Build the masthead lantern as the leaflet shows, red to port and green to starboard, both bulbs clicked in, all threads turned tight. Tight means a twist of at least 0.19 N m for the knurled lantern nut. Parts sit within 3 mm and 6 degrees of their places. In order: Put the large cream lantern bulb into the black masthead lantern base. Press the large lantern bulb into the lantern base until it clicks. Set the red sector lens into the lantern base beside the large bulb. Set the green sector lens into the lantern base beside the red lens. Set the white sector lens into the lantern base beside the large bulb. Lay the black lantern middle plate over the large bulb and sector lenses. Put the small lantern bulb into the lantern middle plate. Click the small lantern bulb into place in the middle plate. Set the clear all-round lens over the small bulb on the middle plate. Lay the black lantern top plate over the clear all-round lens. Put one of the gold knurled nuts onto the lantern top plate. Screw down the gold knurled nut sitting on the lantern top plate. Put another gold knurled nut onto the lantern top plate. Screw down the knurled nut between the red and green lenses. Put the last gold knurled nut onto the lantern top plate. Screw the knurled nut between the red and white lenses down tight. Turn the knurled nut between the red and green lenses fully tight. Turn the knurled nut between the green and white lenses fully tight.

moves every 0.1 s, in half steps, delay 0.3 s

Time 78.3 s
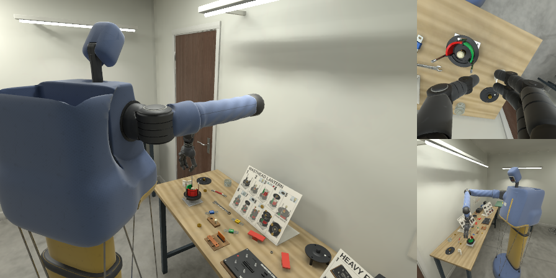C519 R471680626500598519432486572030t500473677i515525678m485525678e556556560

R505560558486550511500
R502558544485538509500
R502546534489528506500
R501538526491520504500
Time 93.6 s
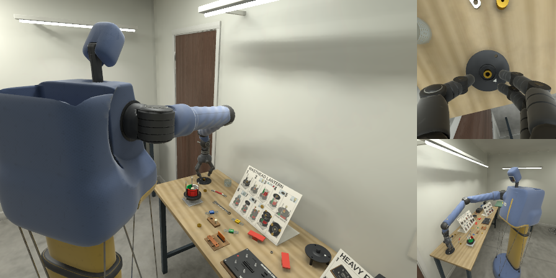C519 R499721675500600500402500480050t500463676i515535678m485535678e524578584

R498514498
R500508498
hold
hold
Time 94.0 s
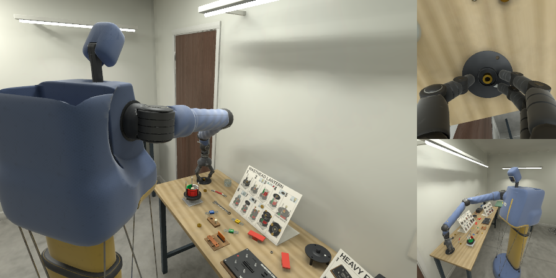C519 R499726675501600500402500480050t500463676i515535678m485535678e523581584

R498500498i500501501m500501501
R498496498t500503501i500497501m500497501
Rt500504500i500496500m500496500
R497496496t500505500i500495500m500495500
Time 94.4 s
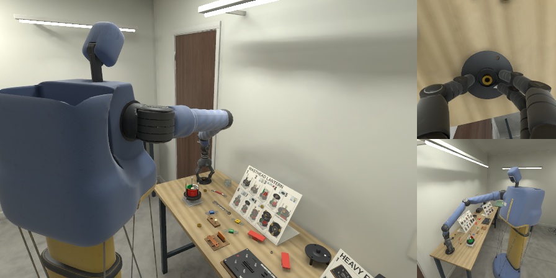C519 R499726675500600500402500480049t500463676i515535678m485535678e523582584

Rt500505500i500495500m500495500
Rt500505500i500495500m500495500
R498496498t500505500i500495500m500495500
Rt500505500i500495500m500495500
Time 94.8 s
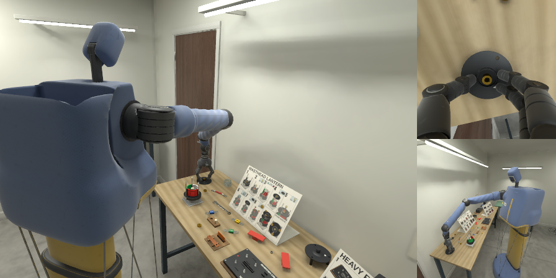C519 R499726675500600500402500480040t500468676i515530678m485530678e523581584

Rt500505500i500495500m500495500
Rt500505500i500495500m500495500
Rt500501500i500499500m500499500
Rt500505498i500496498m500496498
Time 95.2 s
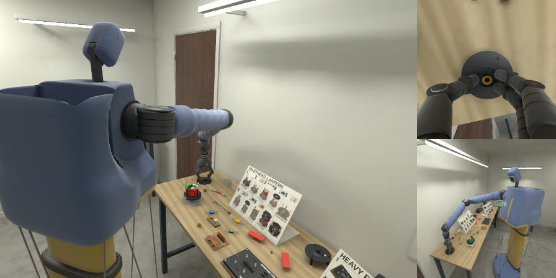C519 R499726675501600500402501480029t500474677i515525678m485525678e523581584

Rt500505498i500496498m500496498
Rt500506498i500495498m500495498
hold
Rt500506498i500495498
R498490498i500494498m500494498
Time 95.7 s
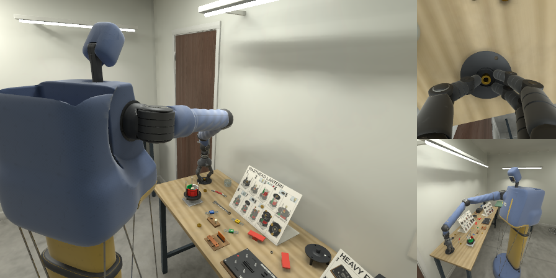C519 R499726675501600500402501480023t500478676i515523678m485523678e523581584

R498482498t500507497
R498470498t500508497i500493498m500493498
R497464496
R498460498t500509497i500492498m500492498
R498460500t500510496m500492497
R496466499t500511496i500491497m500491497e495484507
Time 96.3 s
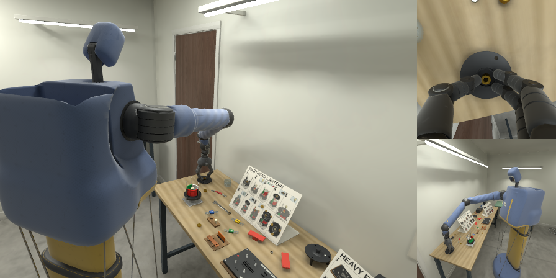C519 R499722674501600500402501480023t500478676i515523677m485522678e525578584

R496476499
R496486499t500513495i500490496m500490496
R498492498
Rt500514495i500489496m500489496
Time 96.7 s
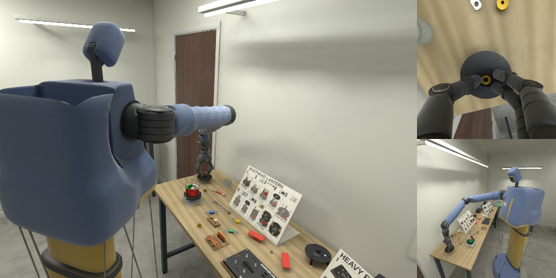C519 R499716674501600500402501480023t500478676i515523678m485522678e526573583

hold
Rt500516494i500487496m500488496
R495486495502498500500
R492472489504494499500
R488456480506490499500
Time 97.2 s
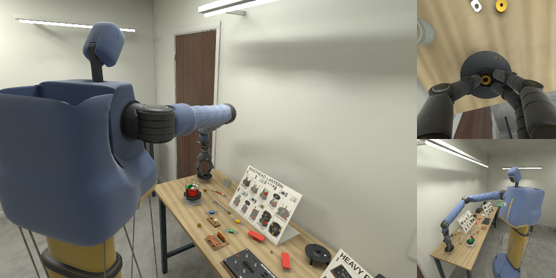C519 R499715675501600500402501480023t500478676i515523678m485522678e527573583

R482444471510486498500
R474428460515478495500
R470418447519470494500
R463410434523462492500e565426447
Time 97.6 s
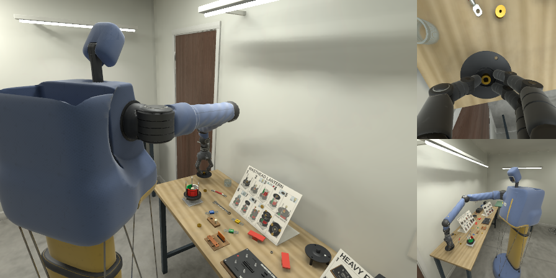C519 R497707671501600505404503474023t500478676i515523678m485522678e533567579

R458410426526458487500e561422444
R455414421526454485500e551430448
R454422415523452483500e540438454
R453430411519452482500
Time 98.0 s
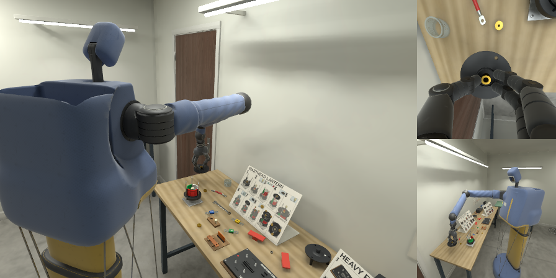C519 R490690659505597523414515452023t500478676i515523678m485522678e547551568

R449444404511452482500
R449460400499452484500e510460480
R448476398489454486500e495462495
R451492403476460490500
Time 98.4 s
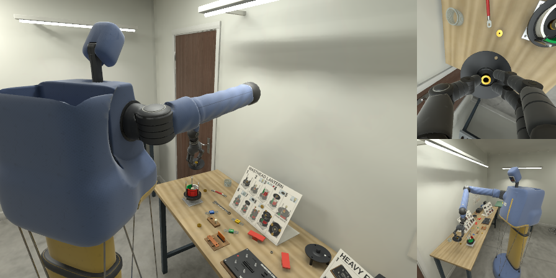C519 R481676641506592538438534429023t500478676i515523678m485522678e554538559

R458504414464468494500
R464512429461474497500
R471516440464480501500
R474516450470484502500e481504520
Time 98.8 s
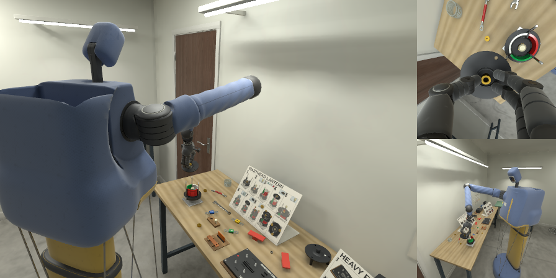C519 R472673621503596527464526411023t500478676i515523678m485522678e552532560

R478514457476488502500e483504517
R482510467482492501500
R485508476488496500500
R492502487494498501500
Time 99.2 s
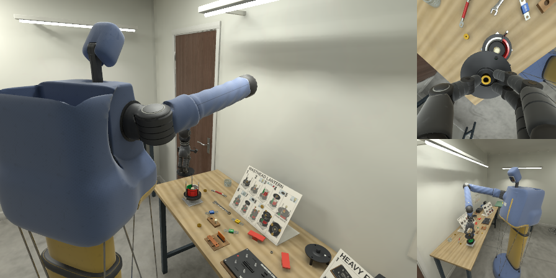C519 R467677610500600507476507403023t500478676i515523678m485522678e547531564

R495500493
hold
hold
R506500499
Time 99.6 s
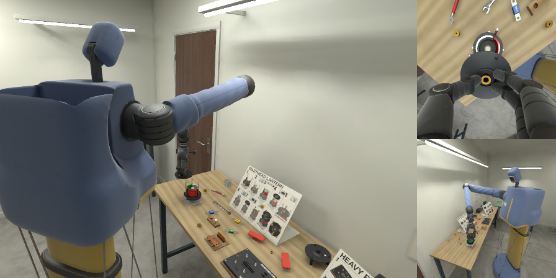C519 R465678606499600501478501402023t500478676i515523678m485522678e546532565

R517502495500500498500
R533504492
R543506488e544526463
R550508487e553542456
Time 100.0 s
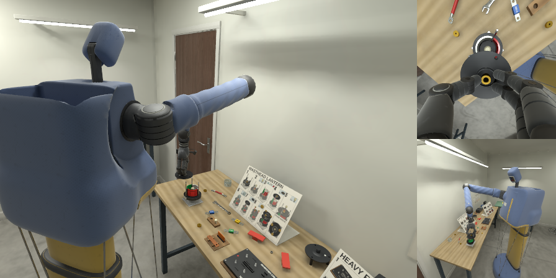C519 R467679606500600501478501402023t500478676i515523678m485522678e547533565

R548510487e545538459
R537512491500500498500
R521516494
R508514499
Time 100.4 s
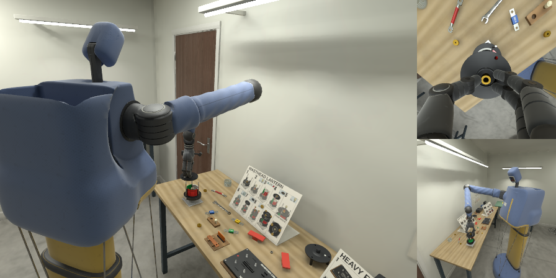C519 R477681604500600501478501402023t500478676i515523678m485522678e556538557

R500514500
R498514498
R498512498
R498506498
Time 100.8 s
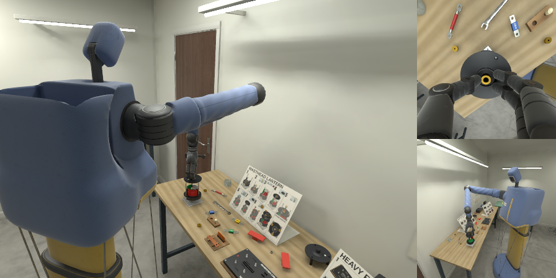C519 R480685603501600501478501402023t500478676i515523678m485522678e558541556

R498500498
hold
hold
R498508498
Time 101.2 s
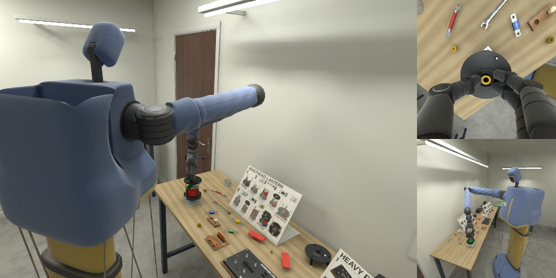C519 R480687603501600501478501402023t500478676i515523678m485522678e558542556

R498518498
R498530498
R496534499
R498536498
R498528498e504538499
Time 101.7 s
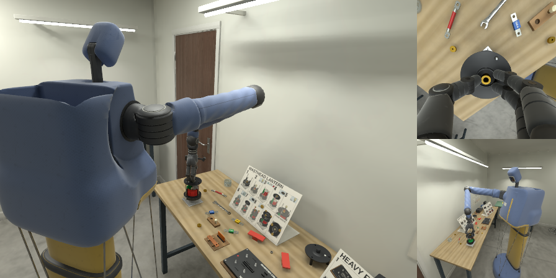C519 R480690603501600501478501402023t500478676i515523678m485522678e558545557

R498520498e511538492
R498514498e514538487
R498512498e510530490
R498508498
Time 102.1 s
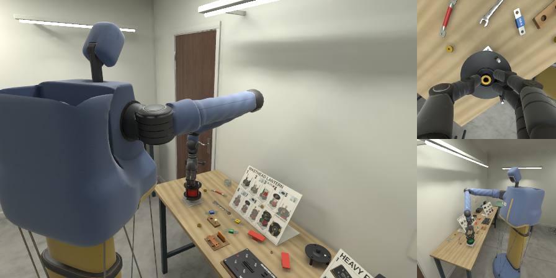C519 R480697603501600500478501402023t500478676i515523678m485522678e558552557

R498504498
hold
hold
Rt500514495i500488496m500489496
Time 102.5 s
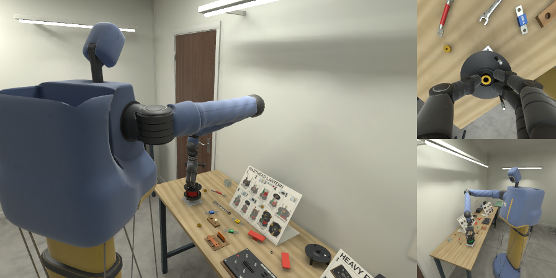C519 R480699603501600501478501402023t500478676i515523678m485522678e559556556

R498502498500500500500t500505498i500496498m500496498
Rt500494500i500504500m500505500
Rt500490501i500507500m500508500
Rt500489502i500508501m500509501
Rt500489502m500505500
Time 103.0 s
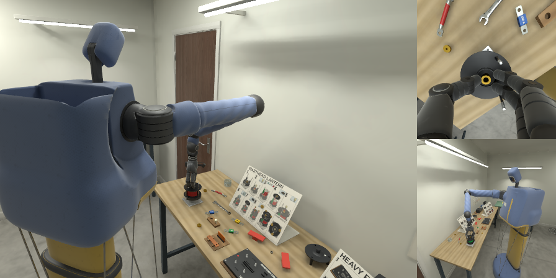C519 R480699603501600501478501402023t500478675i515523677m485523677e559556557

Rm500503501
Rt500499500
R498498498t500502500
R498496498
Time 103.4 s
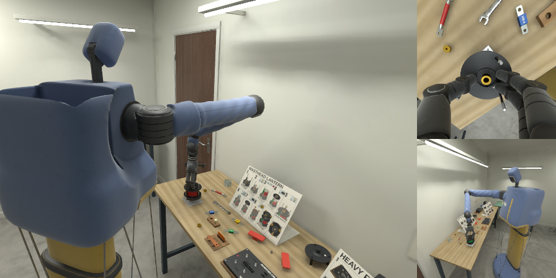C519 R480700603500600501478501402042t500466677i515529678m485530678e559556557

R498490498
R498480498t500501500m500502500
R496466499m500500499
R496454499i500499500m500499500
R495446497m500499500
R497444496e506464489
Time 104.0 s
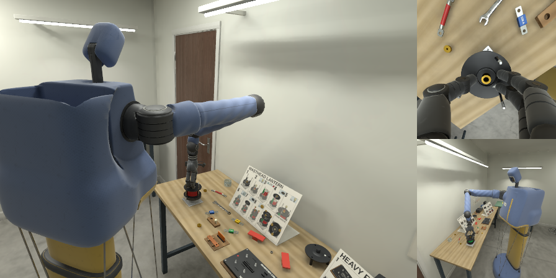C519 R480697603501600501478501402041t500468677i515531678m485531678e559554556

R498450500
R496462499
R496476501
R498488498
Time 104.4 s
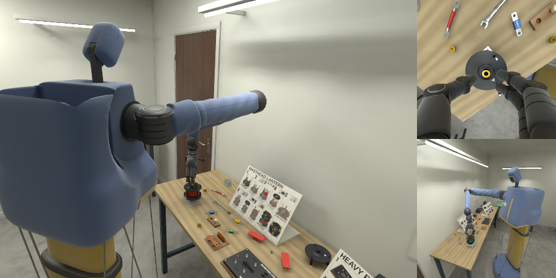C519 R480687603501600501478501402040t500468677i515530678m485531678e560547554

hold
hold
hold
R502496489t500503499i500498499m500498499
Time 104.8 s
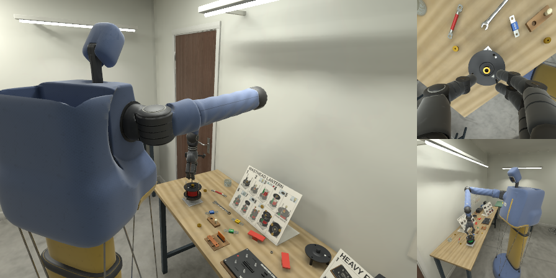C519 R480683603501600501478501402040t500468677i515530678m485531678e560545553

R510492480498500498500t500509497i500493498m500494498
R520488466t500503499i500498499m500498499
R528486454t500508498i500493499m500494499
R540488440504500497500t500499501i500500501m500501501e546492439
R550494428507500497500t500506499i500495499m500496500e553496423
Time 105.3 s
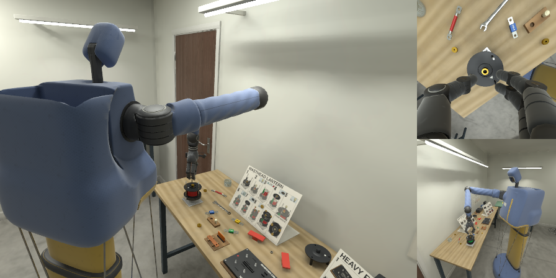C519 R482682601501600500478500402032t500473675i515527677m485527677e563544550

R552506421509500496500t500495502i500503501m500502501e559506412
R552518421511500496500
R546522430509500496500i500504501e556538406
R538528440506500497500e550560409
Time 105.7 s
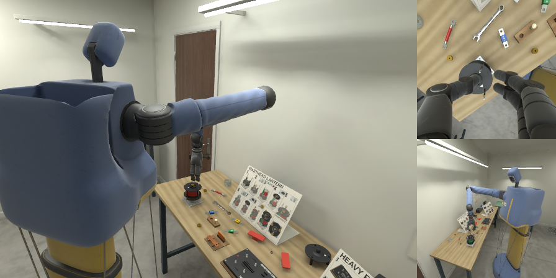C519 R491681588502600503478504402026t500476675i515523677m485525677e572543536

R530524452500500500500e537552426
R523522461492500501500
R515514473491500504500
R509510482492500501500
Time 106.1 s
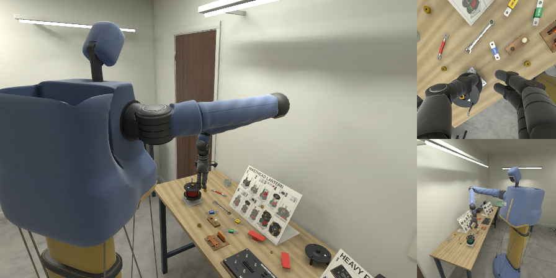C519 R501686574504599509478510403034t500471677i515527678m485527678e582553519

R502502489496500501500
hold
R498498498
hold
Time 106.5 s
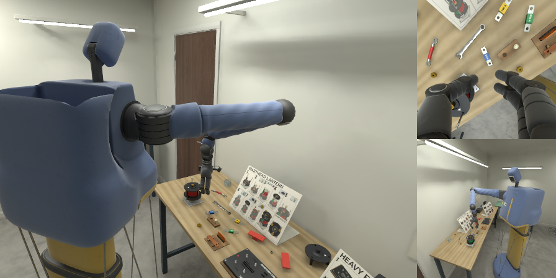C519 R504689569502600504478504402034t500471677i515527678m485527678e583554515

hold
hold
B498498501
B492491504
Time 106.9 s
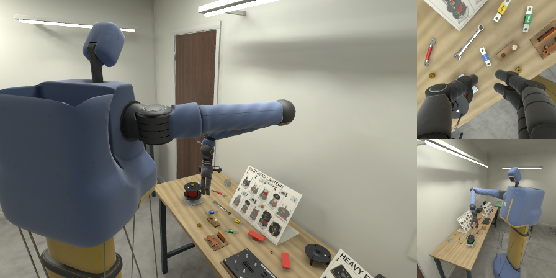C519 R504690569502600504478504402034t500471677i515527678m485527678e583554515

B484481508
B476472513
B470465516
B465460517
B464458518
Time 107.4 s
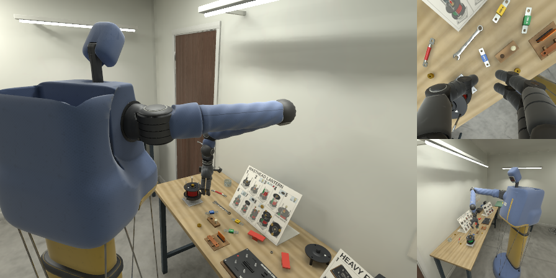C519 R506690565502600503480504402034t500471677i515527678m485527678e587554510

B465460518
B469464516
B474470513
B482479509
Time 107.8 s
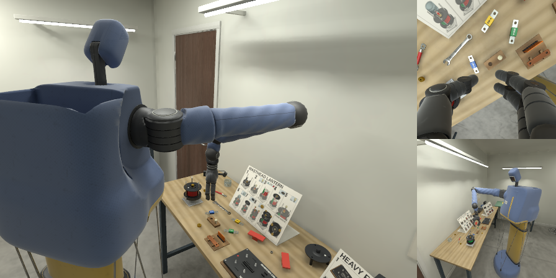C519 R513689551502600504485504401034t500471677i515527678m485527678e596554502

B491489504
hold
hold
hold
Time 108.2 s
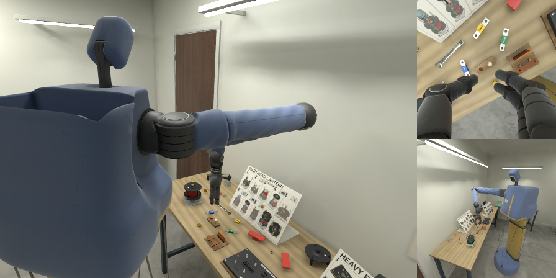C519 R517690543501600504488504401034t500471677i515527678m485527678e600554499

hold
hold
hold
hold
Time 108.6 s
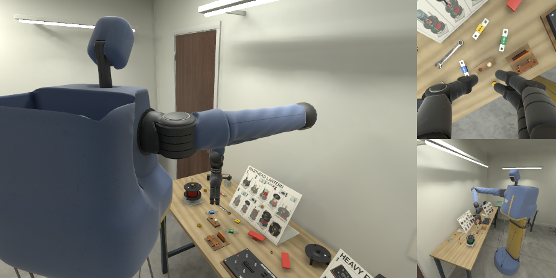C519 R516690544502600504488504401034t500471677i515527678m485527678e601554498

hold
R492508501498500500500
R490518500494500501500
R486534501492500501500
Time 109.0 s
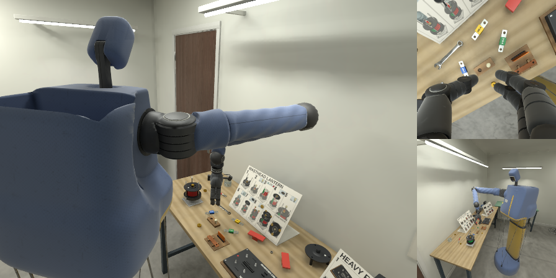C519 R517690543502600504488504401034t500471677i515527678m485527678e601554497

R482544503492500501500
R480546504490500502500
R482540503488500502500
R486530503492500501500e486516523
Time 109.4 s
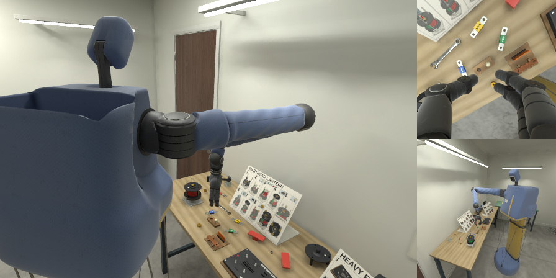C519 R515695543501600500488500401034t500471677i515527678m485527678e598558503

R490520500496500501500
R494508499498500500500
hold
hold
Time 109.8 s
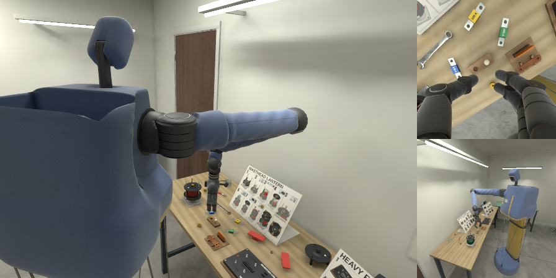C519 R512703544499600493488493401034t500471677i515527678m485527678e595562509

R504506497
R511516496
R521530492
R525540491
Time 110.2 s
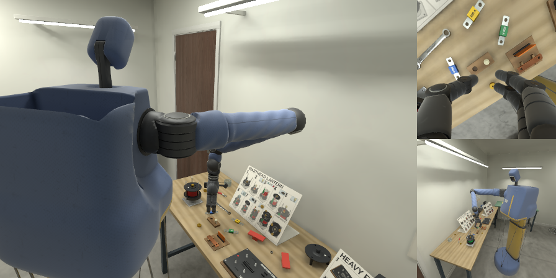C519 R512704544499600492488492401034t500471677i515527678m485527678e595563509

R523548492
R515550495e502530491
R506546497e501528496
R500538498e504532491
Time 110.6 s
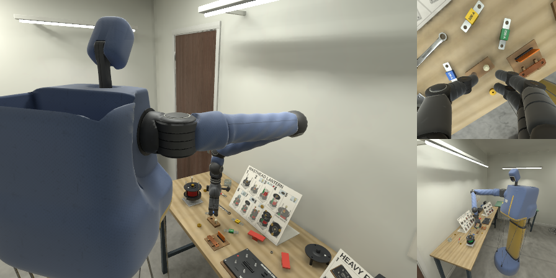C519 R517712543499600492488492401034t500471677i515527678m485527678e596567506

R498526500e505538485
R498518498e507534482
R498508498
R498504498
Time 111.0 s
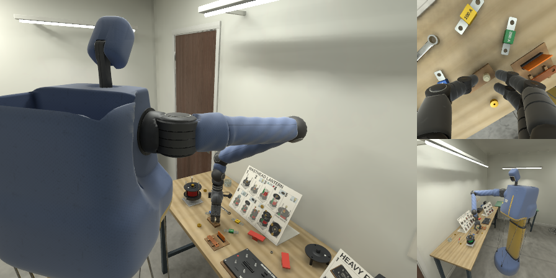C519 R518721543499600492488492401034t500471677i515527678m485527678e596574505

hold
Rt500504500i500496500m500497500
R498496498t500505500m500496500
Rt500505500i500496500
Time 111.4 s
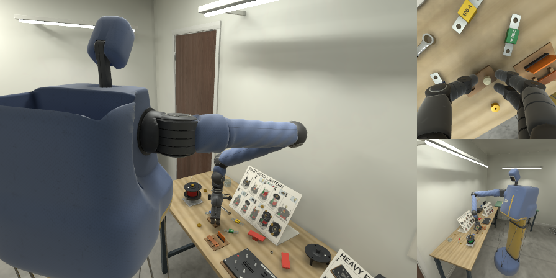C519 R518723543499600492488492401034t500471677i515527678m485527678e596577504

Rt500505500i500496500m500496500
Rt500505500i500496500m500496500
Rt500505500i500496500m500496500
Rt500505500i500496500m500496500
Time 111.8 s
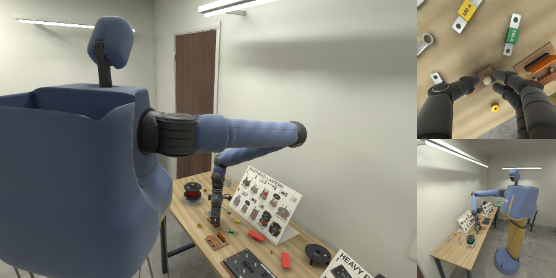C519 R518723543499600492488492401025t500476677i515523678m485523678e596577504

Rt500505500i500496500m500496500
Rt500505500i500496500m500496500
Rt500505500i500496500m500496500
Rt500505500i500496500m500496500
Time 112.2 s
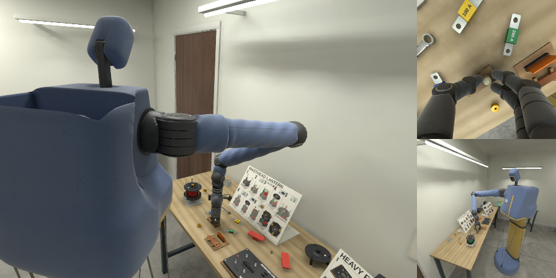C519 R518723543499600492488492401014t500482677i515518678m485519678e596577504

Rt500500499i500500501m500496500
Rt500499499i500501500m500495500
Rm500495500
Rm500495500
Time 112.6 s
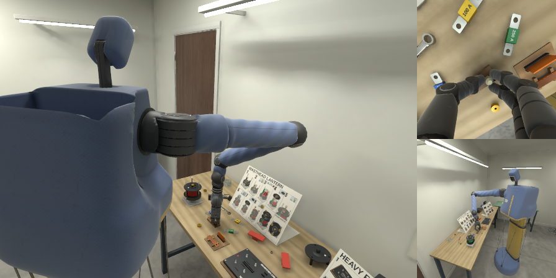C519 R518723543499600492488492401007t500486677i515515678m485515678e596576504

Rm500494500
Rt500502499i500497499m500498499
Rt500503499
Rt500504499i500496499m500499498
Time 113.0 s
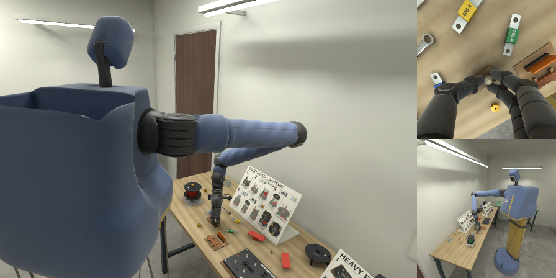C519 R518723543499600492488492401007t500485676i515516678m485511679e596576504

Rm500498499
R498496498t500504499i500496499m500497499
R498490498
R498480498t500504498
